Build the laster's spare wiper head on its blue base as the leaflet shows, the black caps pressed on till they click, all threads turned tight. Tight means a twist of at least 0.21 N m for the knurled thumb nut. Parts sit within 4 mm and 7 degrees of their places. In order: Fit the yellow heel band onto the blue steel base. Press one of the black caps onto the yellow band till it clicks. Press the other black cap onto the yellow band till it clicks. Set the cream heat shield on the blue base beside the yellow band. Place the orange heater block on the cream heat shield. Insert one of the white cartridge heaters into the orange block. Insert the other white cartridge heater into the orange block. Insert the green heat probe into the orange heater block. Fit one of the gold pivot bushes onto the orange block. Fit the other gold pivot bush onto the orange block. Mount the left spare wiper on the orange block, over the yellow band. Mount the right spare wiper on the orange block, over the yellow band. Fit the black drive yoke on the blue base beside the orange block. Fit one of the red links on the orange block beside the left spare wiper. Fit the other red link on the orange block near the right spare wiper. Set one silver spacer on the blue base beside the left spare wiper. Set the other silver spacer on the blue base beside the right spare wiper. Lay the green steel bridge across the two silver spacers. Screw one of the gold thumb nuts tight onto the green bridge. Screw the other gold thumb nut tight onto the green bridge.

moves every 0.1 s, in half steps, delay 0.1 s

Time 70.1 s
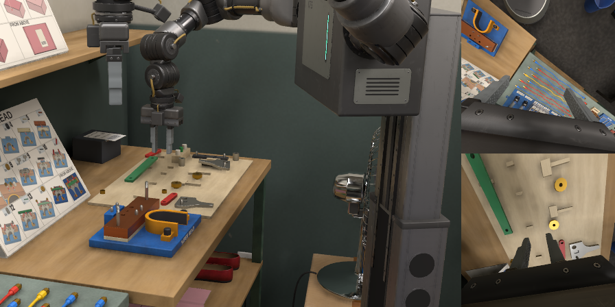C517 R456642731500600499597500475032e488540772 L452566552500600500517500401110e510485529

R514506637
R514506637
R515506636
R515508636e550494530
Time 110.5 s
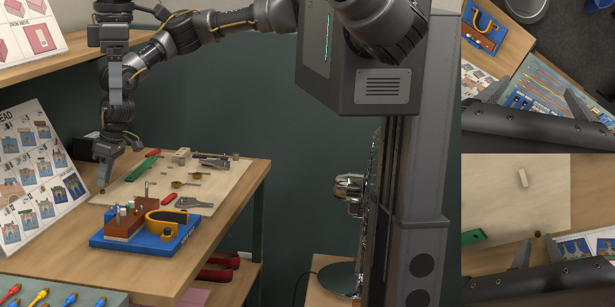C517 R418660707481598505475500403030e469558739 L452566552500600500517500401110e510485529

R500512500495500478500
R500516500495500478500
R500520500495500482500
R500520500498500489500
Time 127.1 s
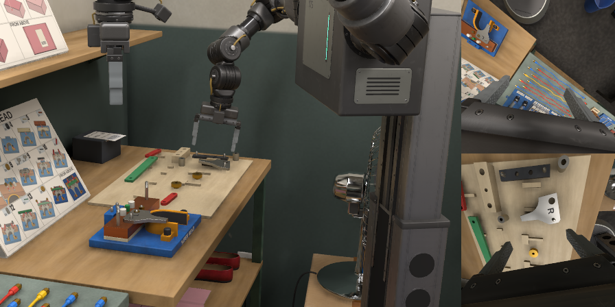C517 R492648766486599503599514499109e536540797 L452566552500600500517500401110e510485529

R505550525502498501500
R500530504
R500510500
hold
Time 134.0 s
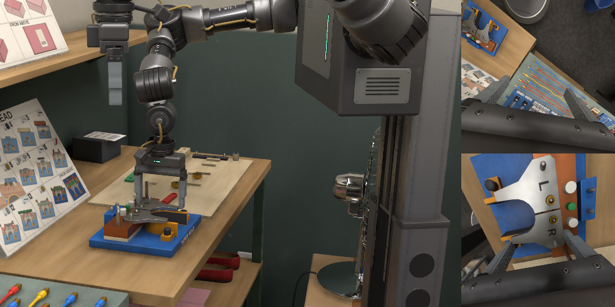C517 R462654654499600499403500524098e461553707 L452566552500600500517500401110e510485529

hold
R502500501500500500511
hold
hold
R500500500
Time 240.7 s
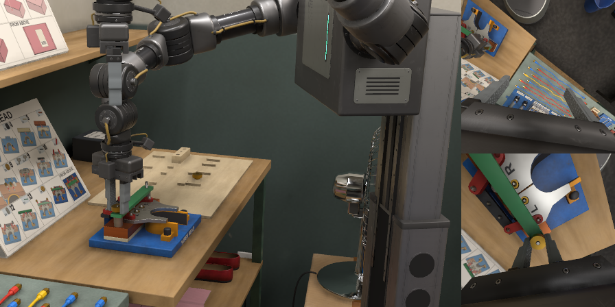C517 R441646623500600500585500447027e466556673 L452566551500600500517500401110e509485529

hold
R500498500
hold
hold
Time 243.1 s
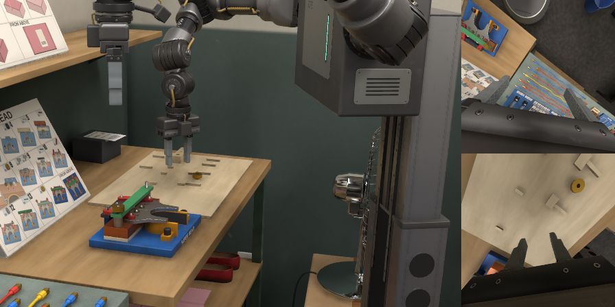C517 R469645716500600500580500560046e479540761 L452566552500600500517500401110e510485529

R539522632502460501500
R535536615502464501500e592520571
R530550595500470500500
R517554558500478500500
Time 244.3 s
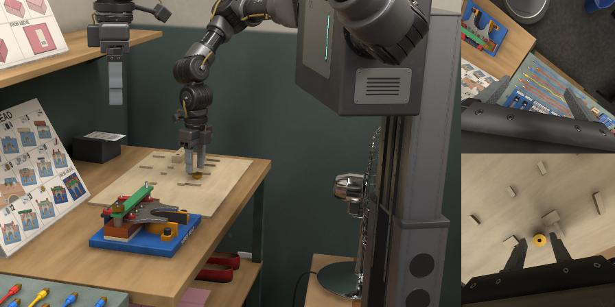C517 R479660746500600500554500584046e503548783 L452566552500600500517500401110e510485529

R510518495498502499500
R510522495
R506520499
R503516499
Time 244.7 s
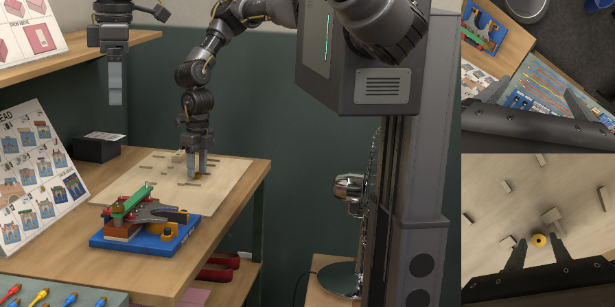C517 R480663745500600500555500584046e503549782 L452566552500600500517500401110e510485529

R502510501
hold
hold
R500500500500500500460
R500500500500500500460
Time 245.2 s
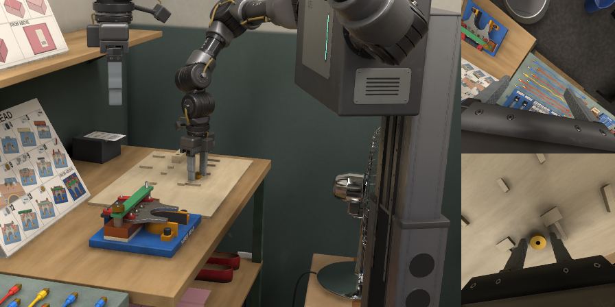C517 R480665745500600500555500583046e502550782 L452566552500600500517500401110e510485529

R500500500500500500460
R500500500500500500470
hold
hold
R499478497500494500500
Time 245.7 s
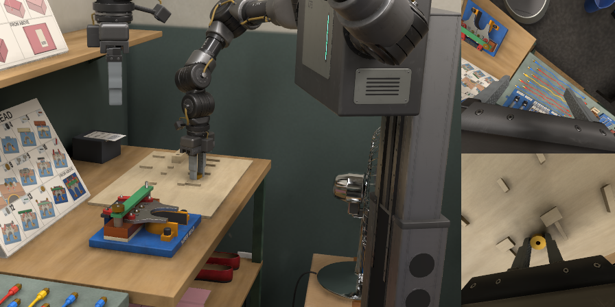C517 R480665745500600500555500583028e502550782 L452566552500600500517500401110e510485529

R496456491500484500500
R487438465500464500500
R481436438500446500500e462472478
R471446415502430501500
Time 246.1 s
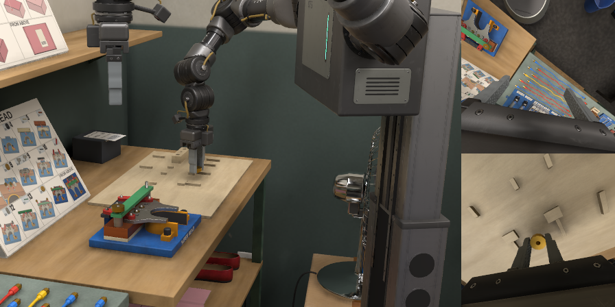C517 R480658743500600500546500589028e503547783 L452566552500600500517500401110e509485529

R468460406502424501500
R468472406500420500500
R468474409500420500500
R471476415500422500500e433486431
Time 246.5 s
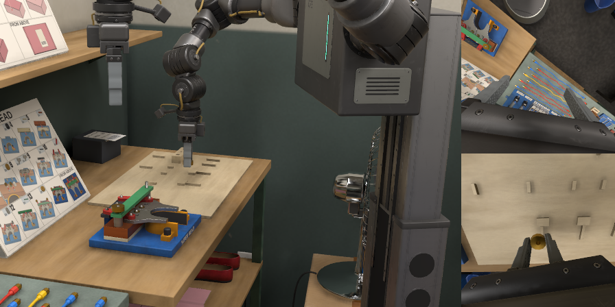C517 R473649725500600500497500600028e490544773 L452566551500600500517500401110e509485529

R473476416500422500500e435480427
R472476418500422500500
R472476418500422500500
R472476418500422500500
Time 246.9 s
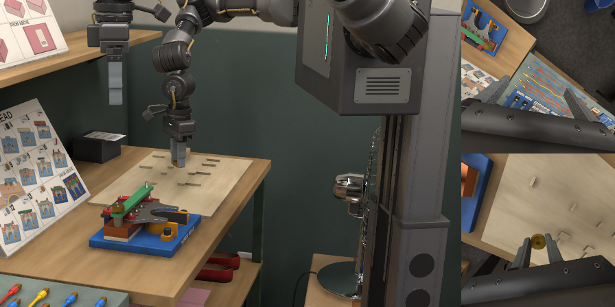C517 R468645709500600500446500584028e477541759 L452566552500600500517500401110e509485529

R472476418500422500500
R472476418500422500500
R471474415500422500500
R468472409500422500500e465474406
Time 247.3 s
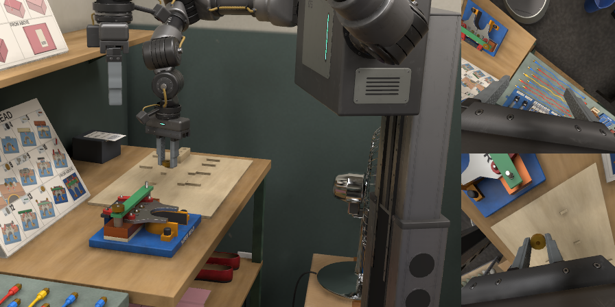C517 R462640693500600500410500544028e468538744 L452566552500600500517500401110e509485529

R467472403500422500500e467468403
R467482403500428500500
R471494412500438500500
R480512442500456500500
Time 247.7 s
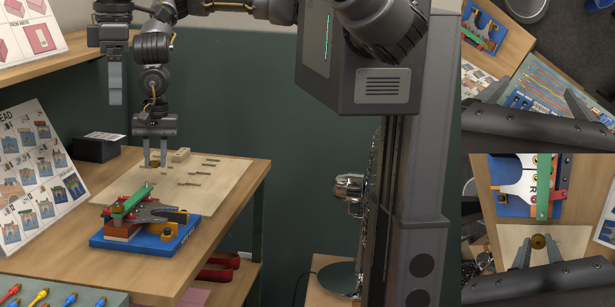C517 R456635674500600500400500493028e461533725 L452566552500600500517500401110e509485529

R491526473499474502500
R499524494499490502500
hold
hold
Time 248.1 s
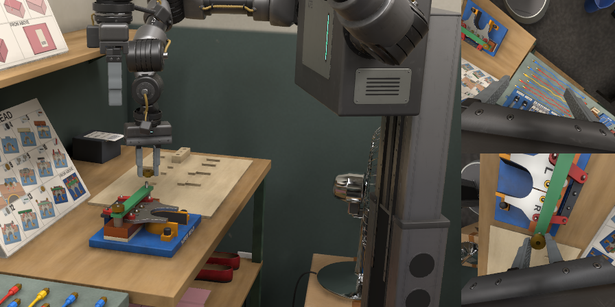C517 R453639666500600500404500472028e460536717 L452566551500600500517500401110e509485529

hold
hold
R498502499
R497506501
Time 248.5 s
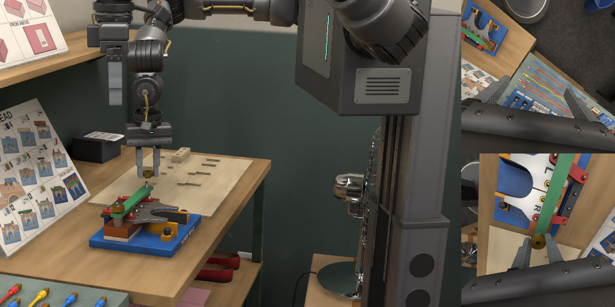C517 R453639666499600500404499472028e460536717 L452566551500600500517500401110e509485529

R496510502
R498510503
R499510502
R500510500
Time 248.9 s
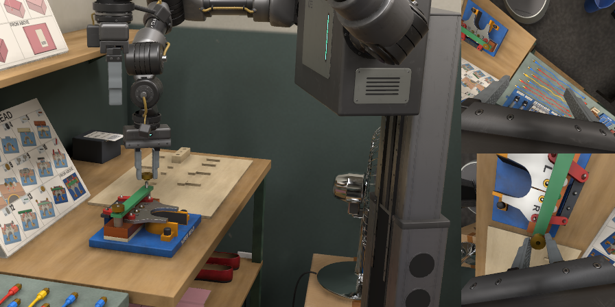C517 R452641666500600500404500472028e460537716 L452566552500600500517500401110e509485529

R498512499
R500512500
R500512500
R500510500
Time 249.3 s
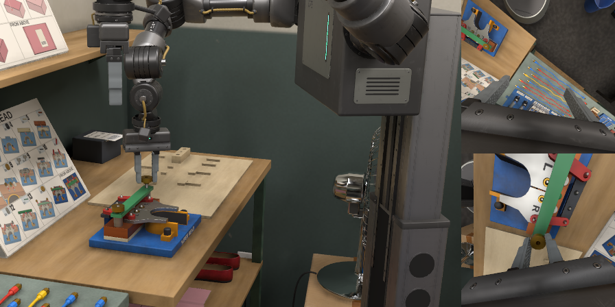C517 R452643666500600500404500472028e460539716 L452566552500600500517500401110e509485529

R500508500
hold
hold
R500500500500542500500
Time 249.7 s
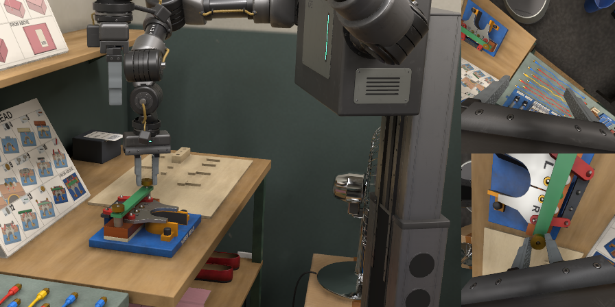C517 R452645666499600500404500472028e460540716 L452566552500600500517500401110e509485529

R500500500500584500500
R500500500500608500500
R500500500500612500500
R502500501500612500500e504520509
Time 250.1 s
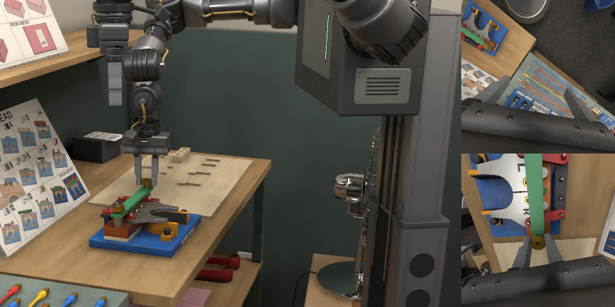C517 R452645666500600500401500517027e460543717 L452566551500600500517500401110e509485529

R502500501500612500500
R502500501500610500500
R503500499500612500500
R503500499500612500500
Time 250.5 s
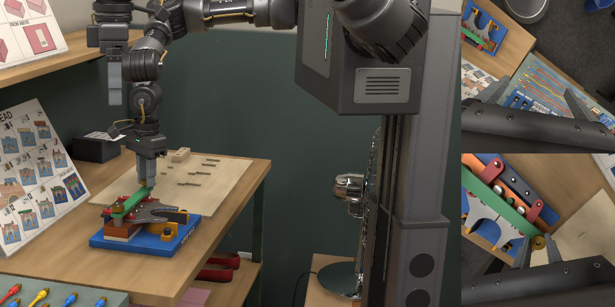C517 R452645666500600501441499580027e461547719 L452566551500600500517500401110e509485529

R503500499500612500500e503514507
R503500499500612500500
R503500499500612500500e500500500
R503500499500612500500
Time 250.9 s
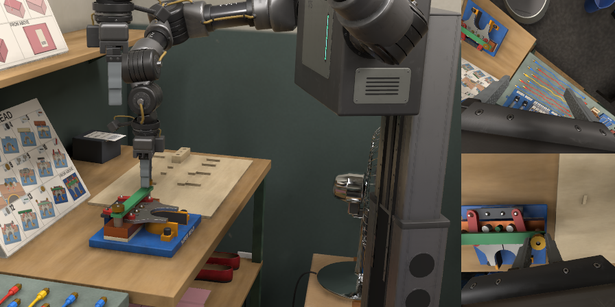C517 R452645667500600500513500599027e462551720 L452566552500600500517500401110e509485529

R504500498500612500500e502506501
R502500497500612500500e500500500
R502500497500612500500e498492496
R502500497500610500500
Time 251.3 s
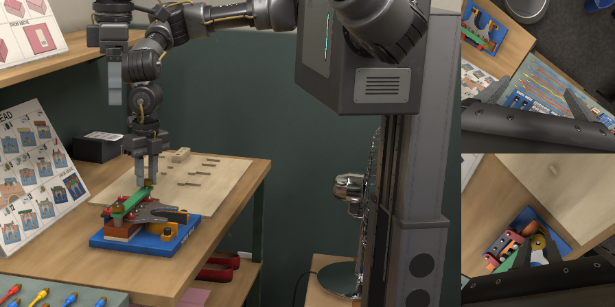C517 R452645667500600500578500562027e462551721 L452566552500600500517500401110e509485529

R502500497500612500500e499498497
R502500497500612500500
R502500497500612500500e499500497
R500498496500612500500e498494496
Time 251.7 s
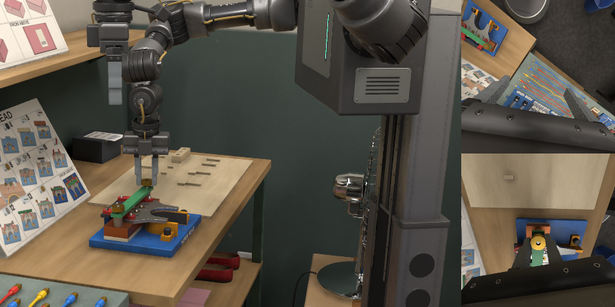C517 R452645667500600500600500492027e462551720 L452566552500600500517500401110e509485529

R499498497500612500500
R499498497500612500500
R499498497500608500500e504516505
R499500497499584502500
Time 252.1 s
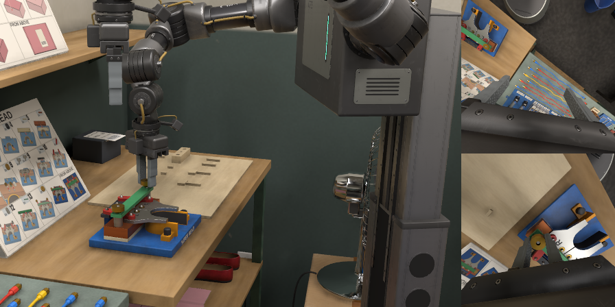C517 R452645667500600501566500424027e462552721 L452566552500600500517500401110e510485529

R499500497499558502510
R499500497500530500500
hold
hold
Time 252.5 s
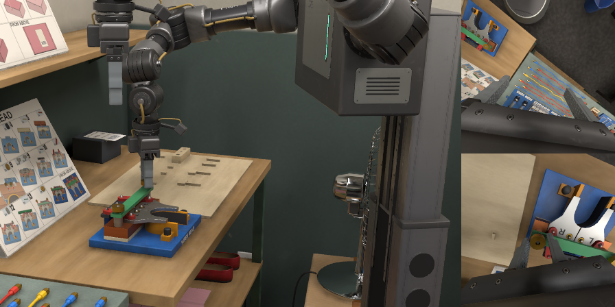C517 R452645666500600500527500404037e462554721 L452566552500600500517500401110e510485529

R500500500500492500500
R499500502500454500500
R500500500500410500500e497482498
R500500500500384500500
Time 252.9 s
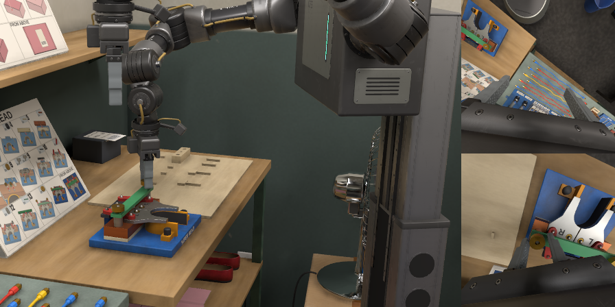C517 R452645666500600500536500407037e462554721 L452566552500600500517500401110e510485529

R500500500500380500500
R500500500500382500500e494472494
R502500501500380500500
R500498500500378500500
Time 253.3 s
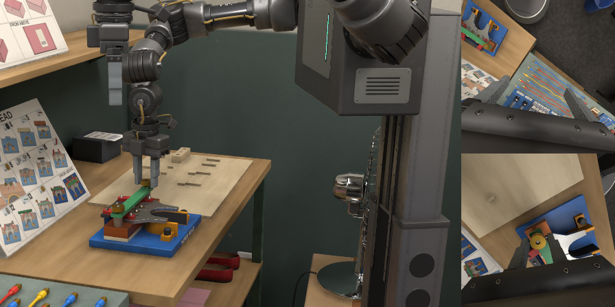C517 R452645666500600501592500461037e461550720 L452566551500600500517500401110e509485529

R500498500500380500500
R500498500498378499500
R500500500498380499500e496474491
R500500500500380500500
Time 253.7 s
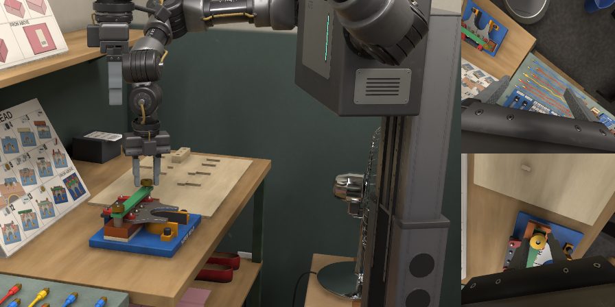C517 R452645666500600500591500541037e460545718 L452566552500600500517500401110e510485529

R502500501500380500500
R503500499500378500500
R500500500500378500500e498470485
R500498500499380502500e498480489
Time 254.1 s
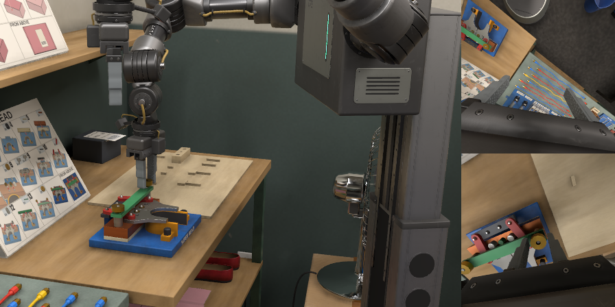C517 R452645666500600500531499595037e460541716 L452566552500600500517500401110e509485529

R500498500500382500500e499492497 Le501498498
R500498500500380500500
R502502501500380500500e500504500
R500500500500380500500
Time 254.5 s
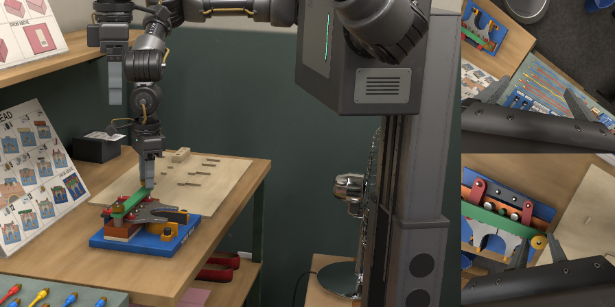C517 R452645666500600501452500588037e459538714 L452566552500600500517500401110e509485529

R500500500498380499500e500506504
R500498500500380500500
R500500500500378500500e501506506 Le500502500
R500500500500380500500
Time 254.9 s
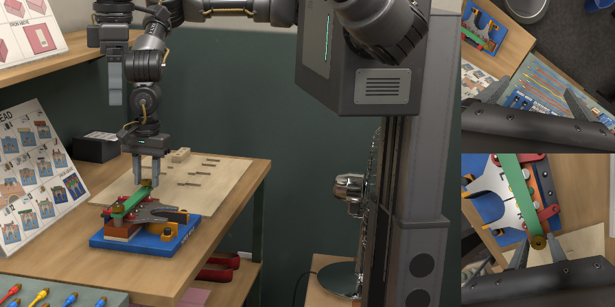C517 R452645666500600500403500524037e459538714 L452566552500600500517500401110e510485529

R500500500500380500500e501504503 Le498500499
R500498500500380500500e500500500
R500500500500384500500
R502500501500410500500
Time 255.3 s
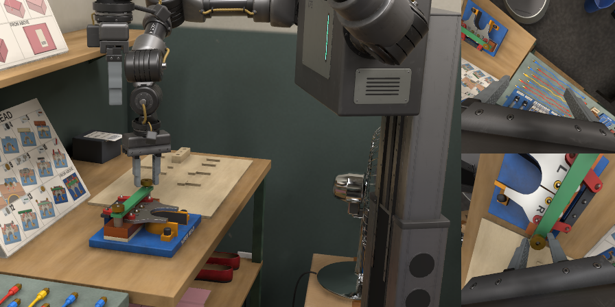C517 R452645666500600500417500445037e459538714 L452566552500600500517500401110e509485529

R500500500500440500500
R502500501501470498500
hold
hold
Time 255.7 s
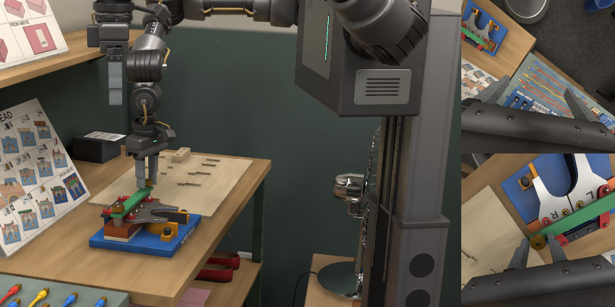C517 R452645666500600500450500413037e459536713 L452566552500600500517500401110e510485529

R500500500500500500463
hold
hold
hold
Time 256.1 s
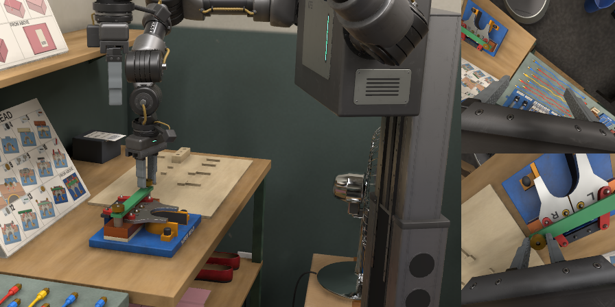C517 R452645667500600501451501413028e459536713 L452566552500600500517500401110e510485529

hold
hold
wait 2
R498500499499546502500
R498500499499592502500
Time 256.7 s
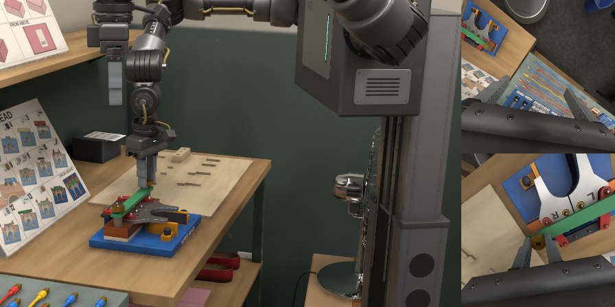C517 R452645667500600501449501414027e459536713 L452566552500600500517500401110e509485529

R500500500500618500500
R500498500500618500500
R500498500499620502500
R500498500500620500500e502516511
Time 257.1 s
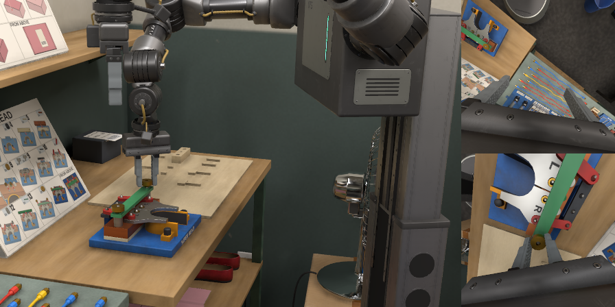C517 R452645666500600500403500474027e460541716 L452566552500600500517500401110e510485529

R500498500500620500500
R500498500502620501500
R500498500500620500500
R502498501500620500500
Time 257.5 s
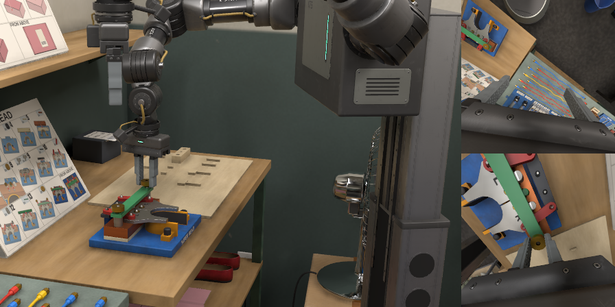C517 R452645666500600500415500553027e460545718 L452566552500600500517500401110e510485529

R503498499502620501500
R503498499502620501500
R503498499500620500500
R503498499500620500500e503514502
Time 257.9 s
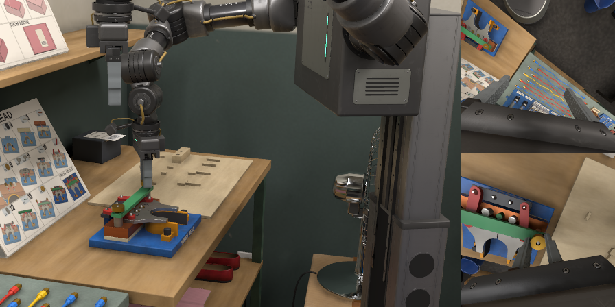C517 R452645667500600500481500598027e461550720 L452566552500600500517500401110e509485529

R503498499500620500500e499496497
R503498499500620500500
R501498498500620500500e498494496
R501498498500622500500e498494496
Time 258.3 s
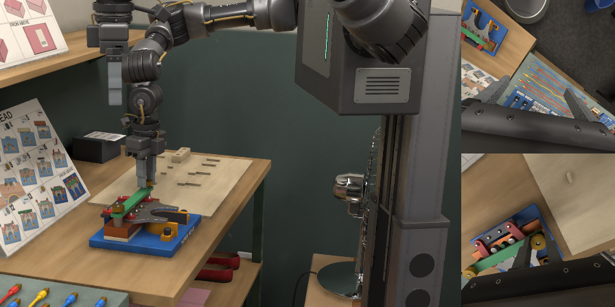C517 R452645667500600500558500581027e462551721 L452566552500600500517500401110e509485529

R502498497500620500500
R502498497500620500500e499498497
R502498497500620500500
R502498497500620500500e499498497
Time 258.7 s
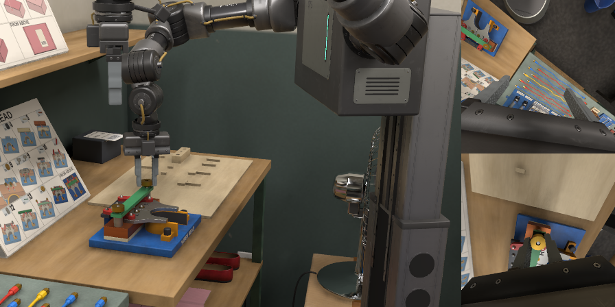C517 R452645667500600500599500512027e462551721 L452566552500600500517500401110e509485529

R501498498500620500500e499498497
R499498497500620500500
R499498497500620500500e500500500
R499498497500616500500e498494499
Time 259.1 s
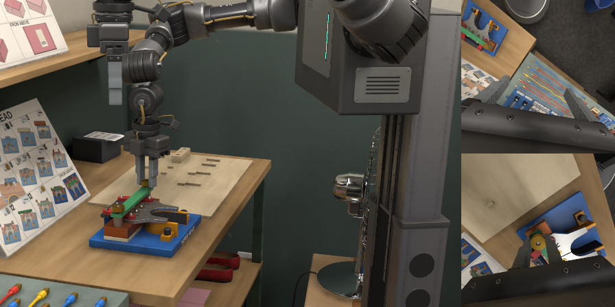C517 R452645667500600500577500436027e462551721 L452566552500600500517500401110e509485529

R499498497500590500500
R499500497500558500510
R499500497500530500500
hold
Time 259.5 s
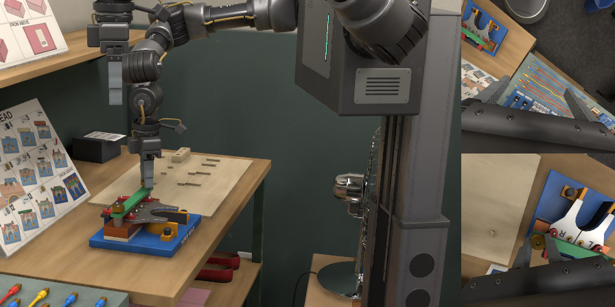C517 R452645667500600500532500405027e462552720 L452566552500600500517500401110e509485529

hold
hold
hold
hold
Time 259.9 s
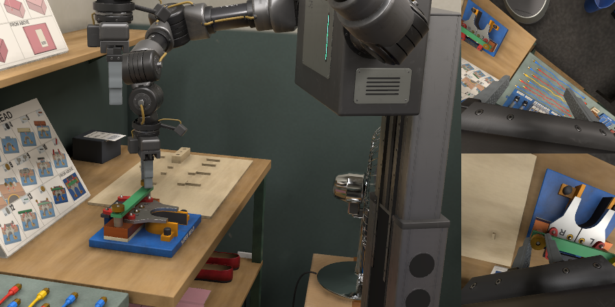C517 R452645666500600500529500404035e462552721 L452566552500600500517500401110e509485529

hold
R501498503500492500500
R501498503500454500500
R500500500500412500500e496480495
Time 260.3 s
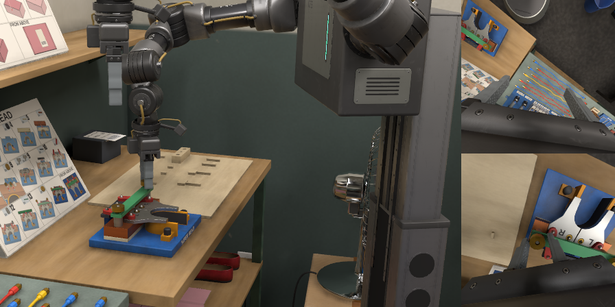C517 R452645666500600500534500406037e462552720 L452566551500600500517500401110e509485529

R501500498500386500500
R500500500500380500500
R500500500500378500500e495474492
R500500500500378500500
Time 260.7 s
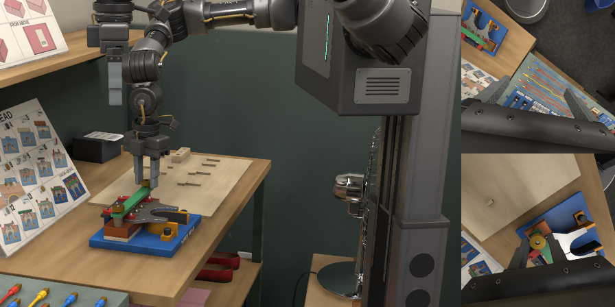C517 R452645666500600500589500454037e461548719 L452566551500600500517500401110e509485529

R500498500500378500500
R502500501500380500500
R500500500500380500500e495474485
R500500500500380500500
